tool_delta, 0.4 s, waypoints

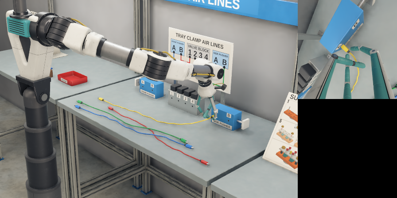R 301 927 2050, 23 93 28, -60 36 -71, 46, tips 0 53 154, 16 9 199, -15 9 200. Base. Camera 980, 0 38 93, 100 0 0

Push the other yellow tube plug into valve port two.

R472508472500500500501t500500500i500500500m500500500 B500500500
